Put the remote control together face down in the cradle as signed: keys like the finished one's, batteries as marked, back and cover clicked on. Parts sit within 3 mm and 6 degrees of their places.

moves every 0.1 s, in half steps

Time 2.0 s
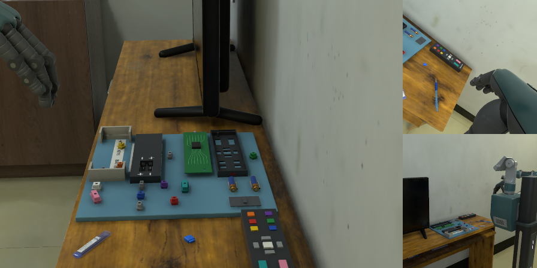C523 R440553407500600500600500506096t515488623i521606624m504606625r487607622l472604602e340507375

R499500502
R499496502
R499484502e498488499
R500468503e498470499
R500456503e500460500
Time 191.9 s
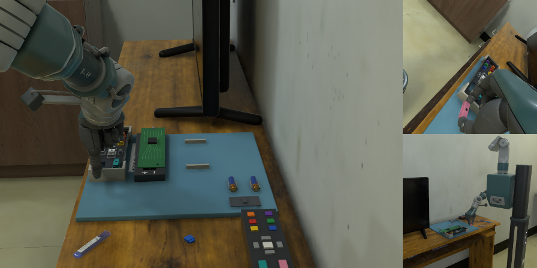C523 R452612484498600506479494598013t515528624i515568625m507544567r490541560l479540555e447524388

R493496588499528502500
R490500584499528502500
R491504572500524500500
R493508559501520498500
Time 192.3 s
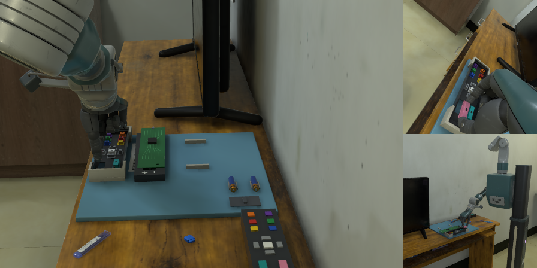C523 R450613500499600505496495600013t515528624i515568625m507544567r490541560l479540555e455529399

R496516537501514498500
R497520518
R498514506
hold
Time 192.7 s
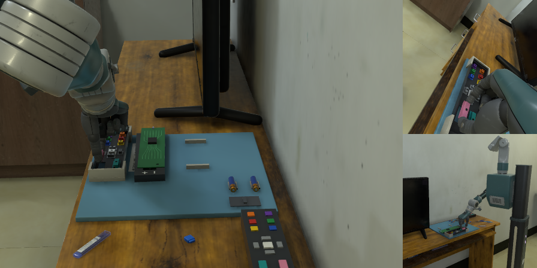C523 R450616503500600505501495600013t515528624i515568625m507544567r490541560l479540555e456536402

hold
hold
R500514500
R502526501497498500500
R500522500
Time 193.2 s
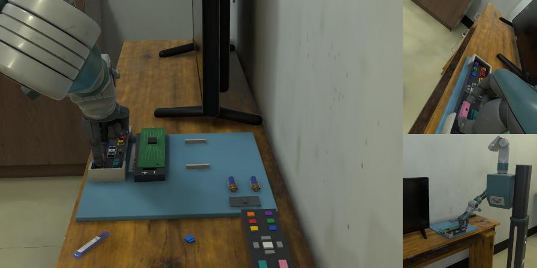C523 R451619503499600505500495600013t515528624i515568625m507544567r490541560l479540555e456537403

hold
R497500500
hold
Rt500502500
Rt500501500i500499500
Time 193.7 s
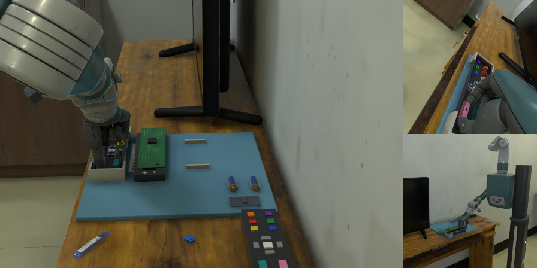C523 R451620503499600504500496600014t515527624i515568625m507544567r490541560l479540555e456537404

Rt500499500i500501500
Rt500499500i500502500
Rt500498500i500502500
Ri500502500
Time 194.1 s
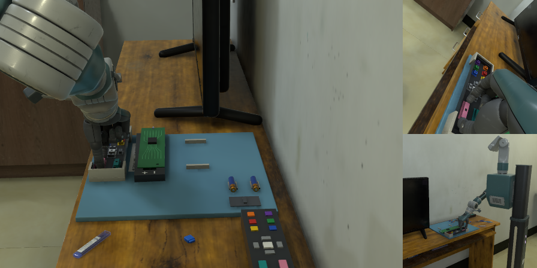C523 R451620503499600504500496600016t515526624i515570625m507544567r490541560l479540555e456537404

Rt500497500i500501500m500500503r500500502l500500502
Rt500497500i500501500m500499505r500499503
R497496500m500499505r500498503l500500502
R497480500t500498500m500500502r500499503l500500502
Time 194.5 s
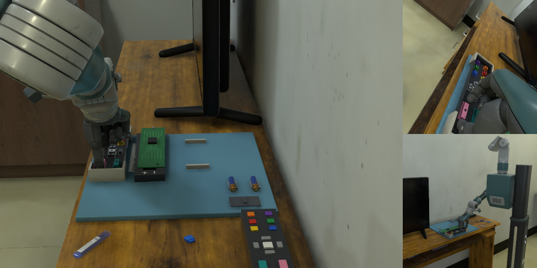C523 R451620503499600504500496600019t515523624i515571625m507543572r490540563l478540557e456537403

R501462506m500500502
R515460520r500500502
R528468534500498500500r500501502l500500501
R535480541e530474541
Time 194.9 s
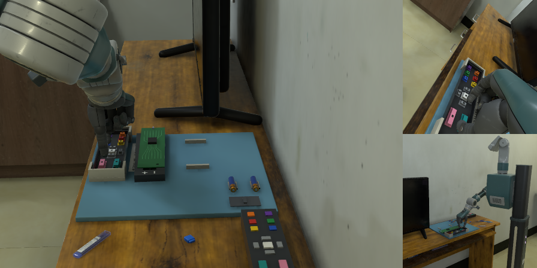C523 R454613507499600505499495600020t515522624i515571625m507543574r490540565l478540558e459533406

R531488539500498500500i500501500l501499501
R517494524
hold
hold
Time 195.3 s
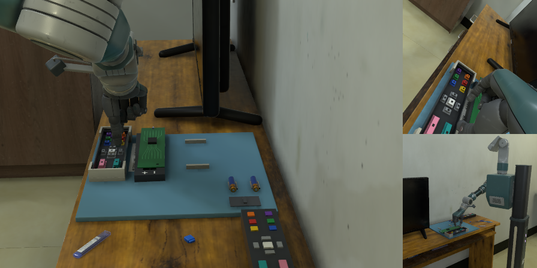C523 R458611512499600504498496600021t515522624i515572625m507543574r490540566l479539559e462530411

R497500500
hold
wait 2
R497502500
hold
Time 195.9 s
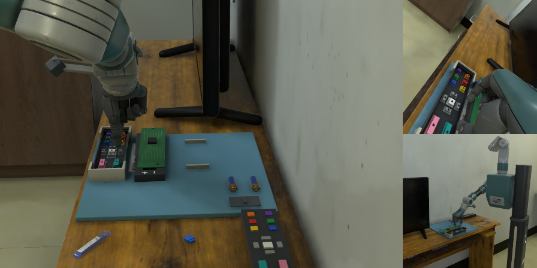C523 R458611512499600505499495600021t515522624i515572625m507543574r490540566l479539559e462530411

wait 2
Rt501499501i500501501
Rt500492502i499510502
Rt500480501i499521501
Rt500472499i500528498
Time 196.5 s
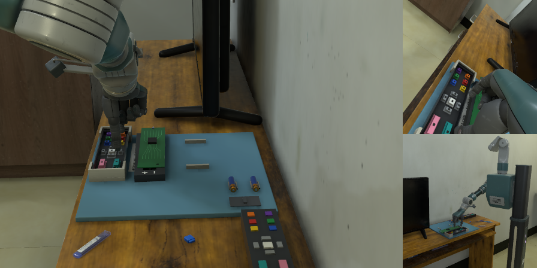C523 R458611512499600505499495600042t515509626i514588627m507543574r490540566l479539559e462530411

Rt500475497i501523497
hold
Rt500493498
hold
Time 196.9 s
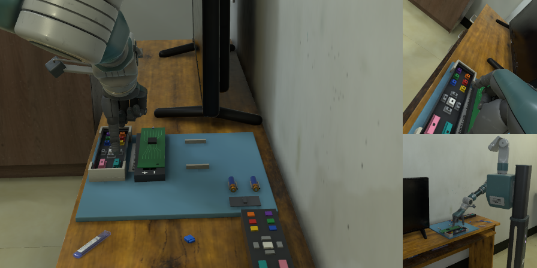C523 R458611512499600505499495600070t515488623i515604624m507543574r490540566l479539559e462530411

hold
R510498517498498499500t500509501i500496501
R524498532496498499500t500515501i500491501
R533500540496498499500t500515499i500488500
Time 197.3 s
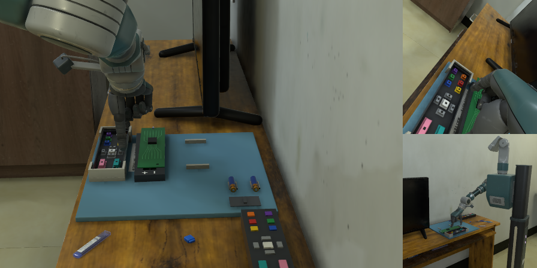C523 R462611516499600503498497600055t515499624i515595627m507543574r490540566l479539559e464530415

R533502540496498499500t500512493i500493499
R531502539496498499500t501512485
R533502540496498499500t501510485i500494490
R531506539t501510489i500489482
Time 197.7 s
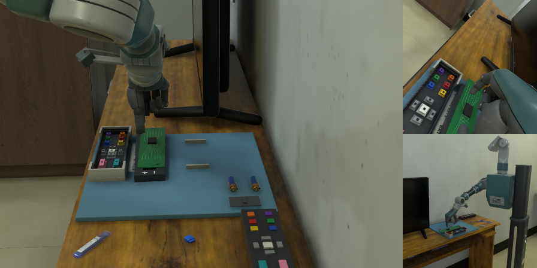C523 R469612524499600500496500600034t516514609i515584621m507543574r490540566l479539559e468529425

R528512537497498498500t500505496i501490484
R517520524t500503498i501491491
R509522511t500504500i500497498
R500516503i500495500
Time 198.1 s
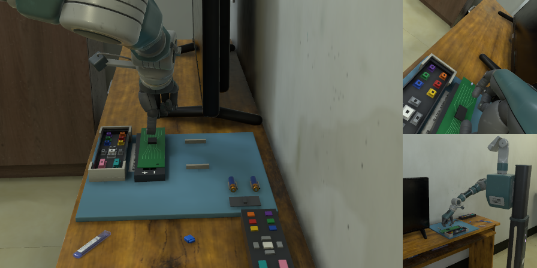C523 R473616528500600498495502600023t516520607i516574608m507543574r490540566l479539559e469531431

Rt500502499i500497499
R497500500500500500500t501508498i502490497m500500498r500500497l500500498
Rt500501500i500499500m499500501r500499500l500500501
Rt501504499i501494499m500500499r500500499l500500499
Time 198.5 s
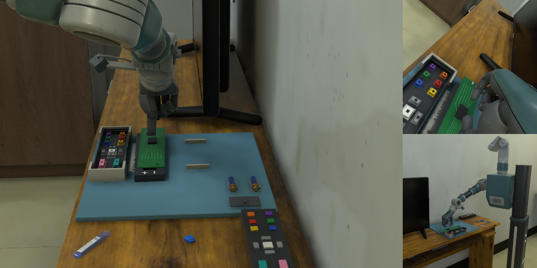C523 R473616528500600499495501600016t517525606i517568607m506543573r490540565l479539559e469532432

Rt500497501i499504502m500500501r500500501l500500501
hold
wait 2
R499498502t500499500
hold
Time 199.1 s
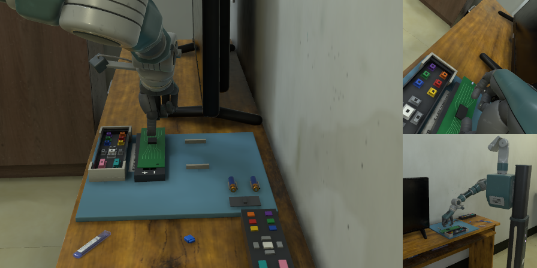C523 R473616528500600499495501600020t517523606i517571608m506543574r490540566l478539559e469532432

hold
hold
R497516500e500506507
R497532500e499512512
R497536500e498518510
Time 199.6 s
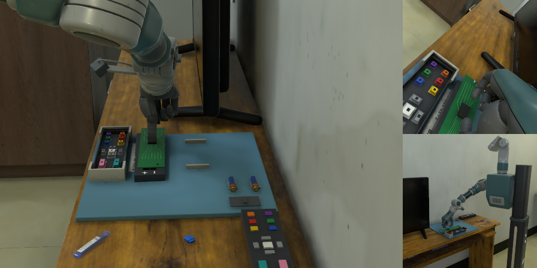C523 R473619528500600499495501600020t517522606i517571608m506543574r490540566l478539559e469533433

R499528502
R497516500
hold
hold
Rt500503500i500497500
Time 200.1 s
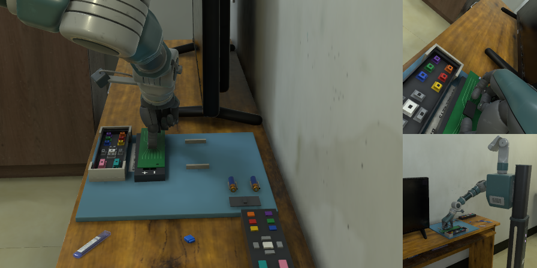C523 R473623528500600499495501600020t517522606i517571608m506543574r490540566l478539559e468535434

Rt501505500i501495500
Ri501495500
Ri501495500
Rt500502500i500495500
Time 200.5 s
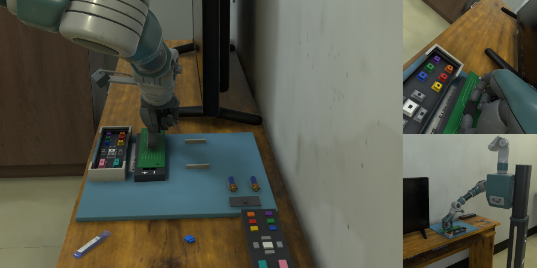C523 R473623528500600499495501600012t518527606i518566608m506543574r490540566l478539559e468535434

Ri500495500
Rt500502500i501495500
Rt500500499i501498498
Rt500502498i501497497m500500497r500500497l501500498
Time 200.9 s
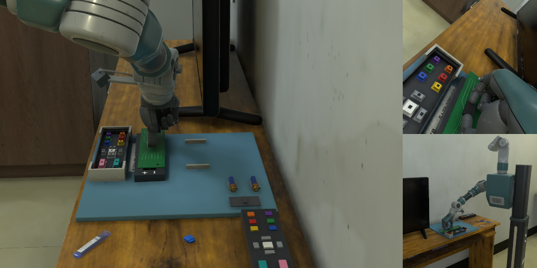C523 R473623528500600499495501600010t517527607i518562609m506543574r490540566l478539559e468535434

Rt500503498
R497494500t500504499i500495499m500500497r500500497l501500497
R496470499498500499500m500500497r500500497
R491446499500500497500m500500497l500500498
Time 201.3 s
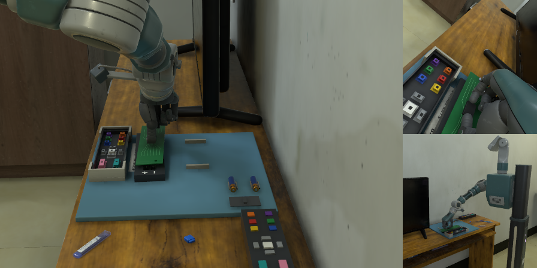C523 R473619528500600498495502600010t518528607i518563609m506543569r490540562l479539556e468534433

R464442492497500493500m500500497r500500497l500500498
R434458486495500489500
R416482480495500487500m500500497r500501498l500501498
R416500480496500488500
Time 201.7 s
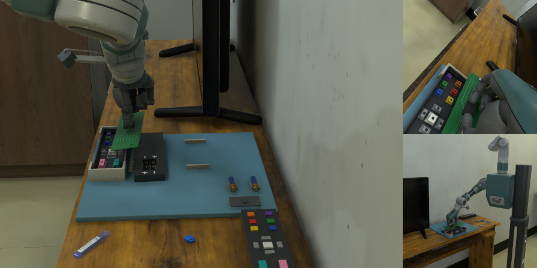C523 R460613524508600496495505600009t518529607i518563609m507543566r490540559l479540554e468530428

R439514486497500491500
R467520494i501495497m500501499r500501499l500501499
R487516501500500497500
R494508501
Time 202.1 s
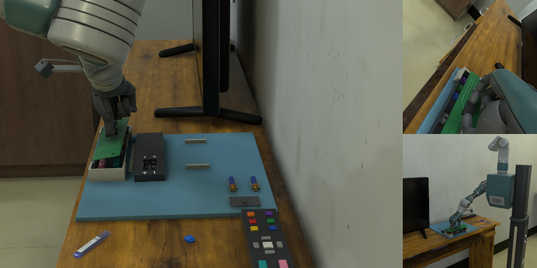C523 R454616523512599495496506600010t518529607i518563608m506544565r490541558l478541552e467536427

Rr499501499
hold
hold
R499506502500496503500
R502512501501492506500
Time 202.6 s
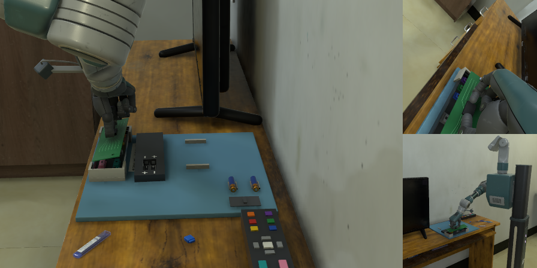C523 R454616523511599495495505600010t518529607i518563608m506544564r490542557l478541552e467536427

R500516503501492506500
R499516502e503498507
R497516500e500504503
R499510502e499506502
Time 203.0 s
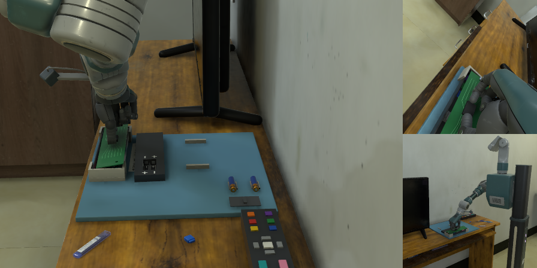C523 R454620523509600496491505599010t518529607i518563608m506544564r489542557l478541552e467535428

R497506505503500500500e499506502
R497504508
R494504505506500499500
R492504501507500500500
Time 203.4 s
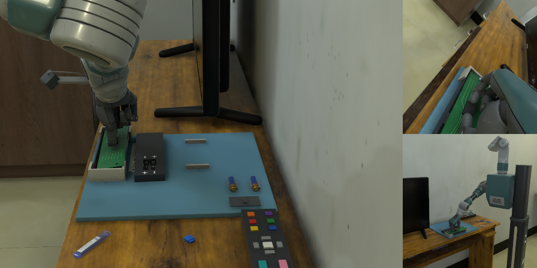C523 R454621524509600498491503600010t518529607i518563608m506544564r489542557l478541552e467537428

R491504499505500506500
R497504498501500513500
R500504500499500516500
R500504500500500514500
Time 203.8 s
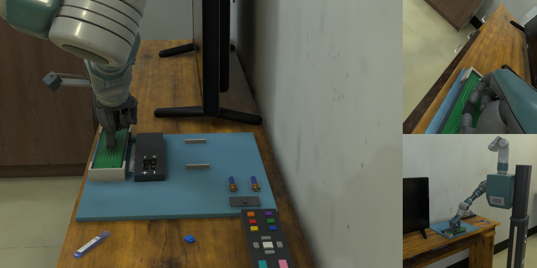C523 R453622523501600500491500600010t518529607i518563608m506544564r489542557l478541552e467535428

R502502501
R501502498500500503500
hold
hold
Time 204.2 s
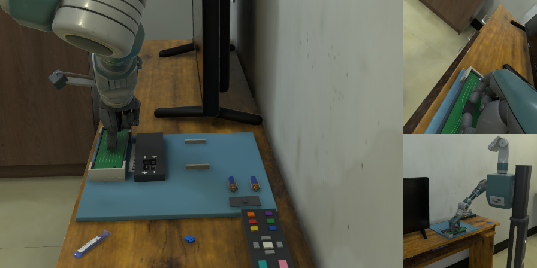C523 R454622523497600501491499600010t518529607i518563608m506544564r489542557l478541552e468534429

hold
R499504502t499502499i500497499
Rt500499500i500499500
Ri500501500
Rt500498500i500502500
Rt500497500i500503500
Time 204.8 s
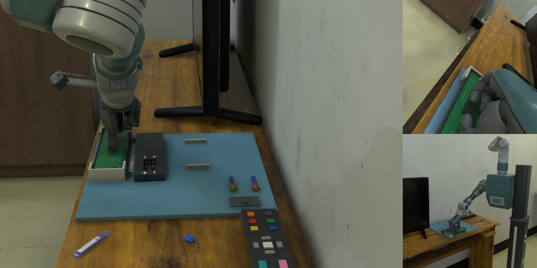C523 R454622523497600500491499600012t518527607i518565608m506544564r489542557l478541552e468534429

Rt500497500i500503500
Rt499494501i499508500m500499504r500499502l500500502
Rt499495500i499506500m500500506r500499504l500500503
R497498500t498496500m500499507l501498505
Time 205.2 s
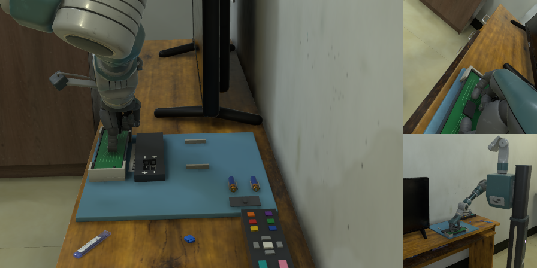C523 R454622523497600500491499600021t517522607i517572608m507544569r490541560l478541555e468534429

Rm500500505l500499503
R497486500t500501500m500500504r500500502
R497464500r500500502l500500502
R498450499500502500500i500499500
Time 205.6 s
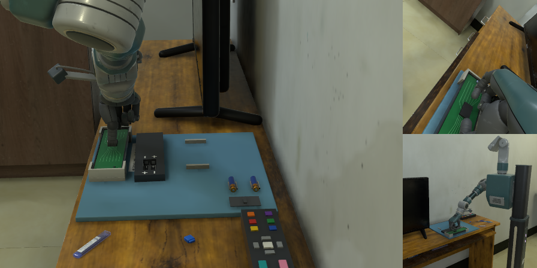C523 R454618523497600500491499600021t517522607i517572608m506544574r490541563l478540558e468532428

R500448500500506500500r500500502
R505460496500518500500r500500502
R515472493498536499500
R518484488498544499500l501499501e484528467
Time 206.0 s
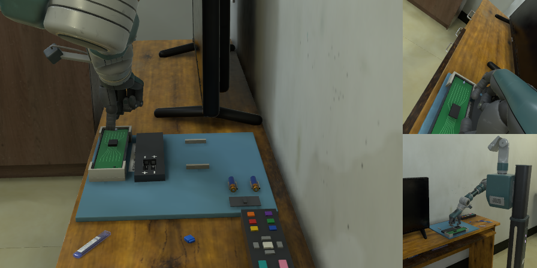C523 R456610522498600500509500600020t517522607i517571608m506544574r490541565l478540559e467531423

R517492490500542500500r500499501e486526475
R511496495500530500500e489522485
R506498499
hold
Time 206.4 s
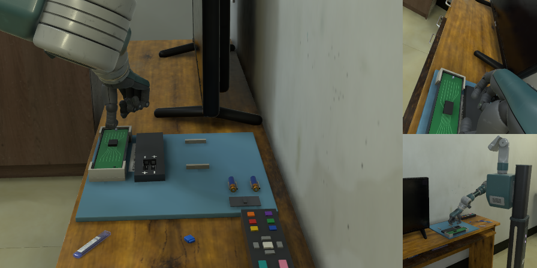C523 R458609521498600501526500596020t517522607i517571608m506544574r490540566l479539560e464535419

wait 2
Rt500500501i500502502m500500501
Rt501495508i499508510m499501511r500499505l500500501
Rt502483516i501521517m498510532r500502525l501497513
Rt499472515i502527513m498539546r498527550l499509538
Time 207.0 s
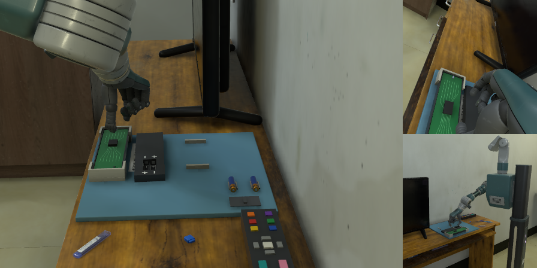C523 R458610521498600501526500597041t518511620i516588623m505548598r490539583l479536568e464535419

Rt500473508i504521506m498559537r497555549l494542546
Rt498482500i504509500m500544517r497563527l491563528
Rt498492499i503505499m500524502r500537505l495550505
Rm500511499r501518498l499525494
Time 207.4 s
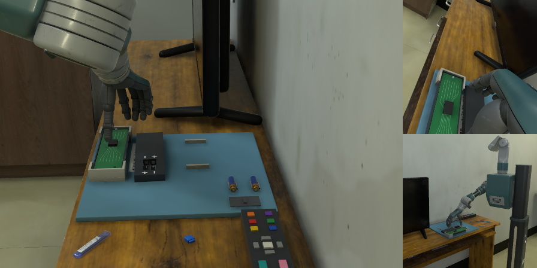C523 R458610521498600501526500597096t516488623i521602625m504601625r487601622l472596606e464535419

Rl501509496
R497500500500502500500t499506501i500499500m500498500r500500499l500497502
R505500496500518500500t500513501i500492501m500489500r500491500
R516500491500538500500t500517501i500488501m500487500r500489500l500491504
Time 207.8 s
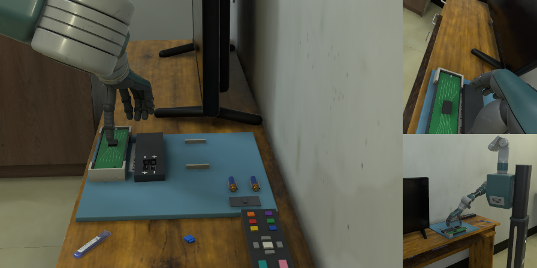C523 R459610520498600501534500594086t515497624i521599625m504598625r488599622l472596607e464536419

R524500487498558499500t500509500i500487500m500488500r500488500l500496502
R530500485498572499500t500506500i500495500m500495500r500496500l500496501e486542502
R533500484498580499500i500496500m500496500r500495500l500497501e491540513
R533500484498580499500t500506500i500499500m500499500e494538525
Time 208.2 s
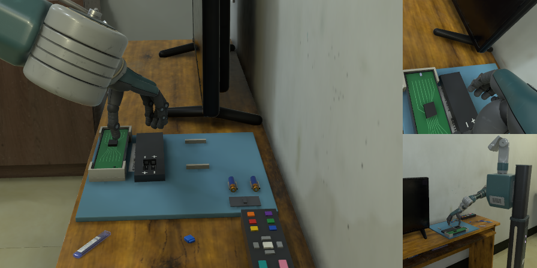C523 R466610517499600501576500565069t515506624i521590626m504589625r488591622l473588609e461545419

R533500484496578499500t500501500i500499500r500499500e498536535
R533502484496576499500i500498500m500499500r500499500e500532539
R528508485497568500500e498530538
R521516488498558499500e496528534
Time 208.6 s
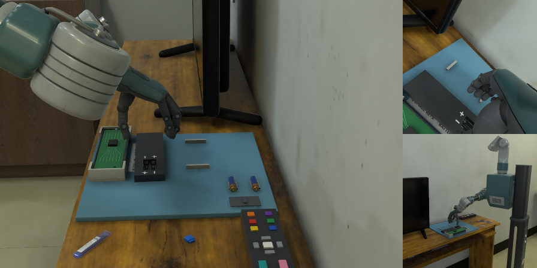C523 R472611513499600500598501520066t515507624i521588625m504588625r488589622l473588610e460552426

R515522493498538499500
R506528499498516499500
R500522500
R497510500500500500500
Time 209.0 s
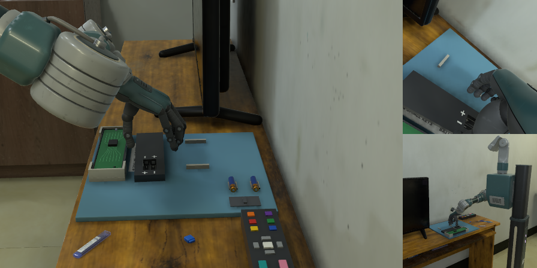C523 R474615513500600499600501508066t515507624i521588626m504588625r488589622l473588610e459556429

hold
hold
R497516500
R496530502
R496534502
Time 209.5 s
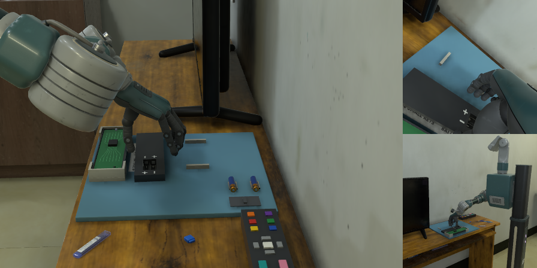C523 R474619512499600499600501507066t515506624i521588626m504588625r488589622l473588610e458557429

R498526503
R497516500498500499500
hold
hold
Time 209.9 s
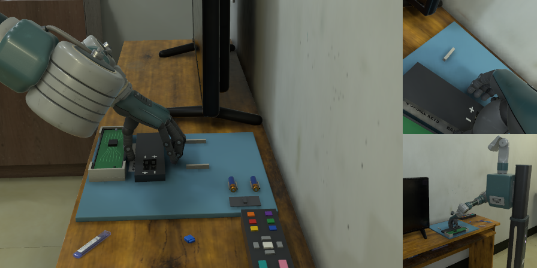C523 R474622513500600499600500508066t515506624i521588626m504588625r488589622l473588610e457559430

hold
Rt500506500i500495500m500495500r500495500l500498500
Rl500498500
Rt500506500i500496500m500495500r500495500l500499499
Rt500499500i500495500m500495500r500495500l499502499
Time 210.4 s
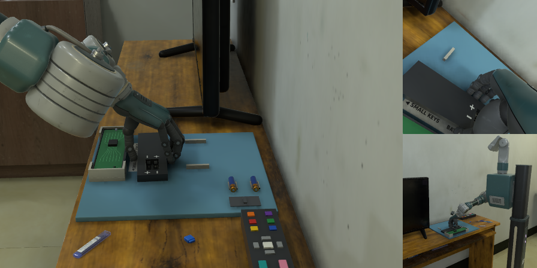C523 R474622513500600499600500508056t515512624i521583626m504583625r488583622l474582611e457559430

Ri500495500m500495500r500495500l499503498
Ri500495500m500495500r500495500l499505498
Ri500495500m500495500r500495500l499508498
Ri500495500m500495500r500495500
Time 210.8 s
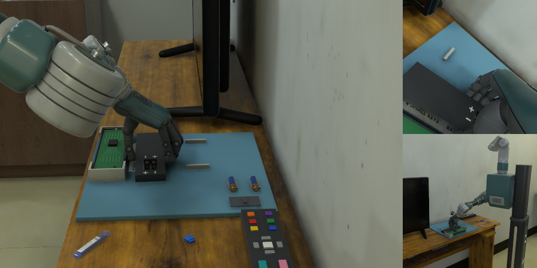C523 R474622513500600499600500508054t515508624i521577626m504577625r488577622l473586610e457559430

Rt500502500i500499500m499500500r500494500l499506498
Rt500508500i500499500m500501500
Rt500513499i500497499m500499499r500499500
Rt500515499i500494499r500497499
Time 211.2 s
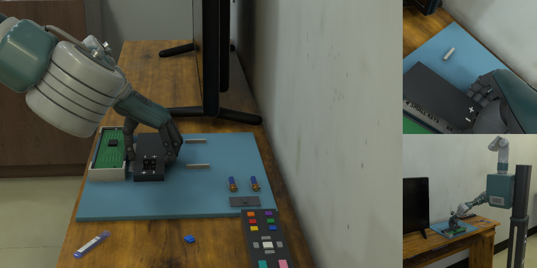C523 R474622513500600499600500508052t516510624i521577625m504577625r488576622l473587610e457559430

R499484502m500497499
R499460502i500492499m500496500e512480496
R490440500500500503500r500497499e515474496
R474434502501502506500i500493499e513478499
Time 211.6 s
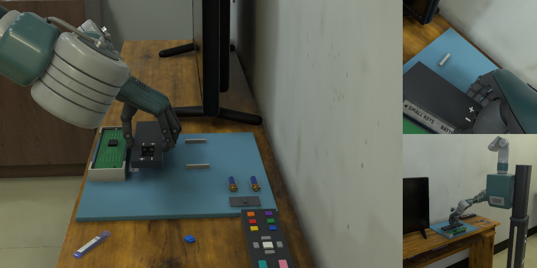C523 R473615513499600499600501507051t516510624i521576625m504576625r487575622l473587610e459556429

R452446506501502508500m500497499e507490505
R433468509502502511500e500504510
R425488509504502512500
R429502507504504512500
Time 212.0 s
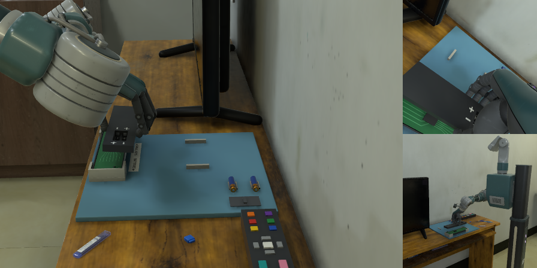C523 R459608514491600502599509505051t516510624i521576625m504576625r487575621l473587610e459556431

R447512507503504509500
R469520505
R486518502500500503500
hold
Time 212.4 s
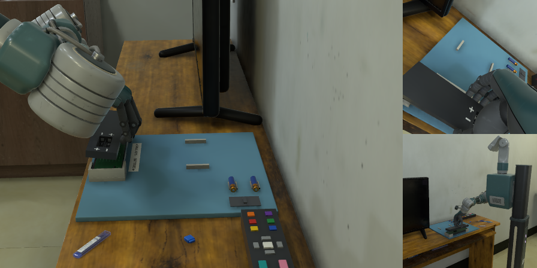C523 R453611515487599503599513504051t516510624i521576625m504576625r487575621l473587610e457560432

R497502500
hold
Rt498513499r500498500
R502502501500498500500
R504508501503494500500
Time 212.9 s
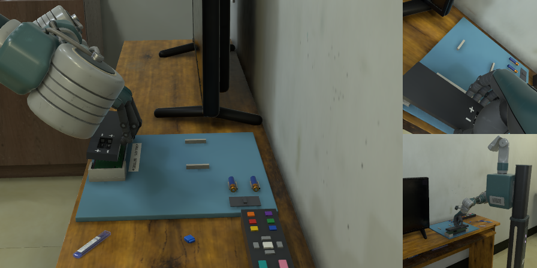C523 R454612515487599503599513505051t515510624i521576625m504576625r487576622l473587610e457560432

R506516502
R502518501
R499514502
R497506498
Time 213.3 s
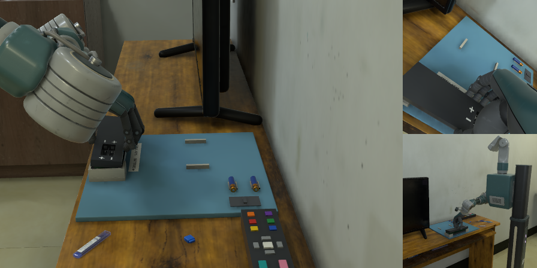C523 R454615515487599504599513507051t515510624i521576625m504576625r487576622l473587610e456561431

R498504496498500499500
R498504499494500498500e506494509
R500504503493500500500
R505502503
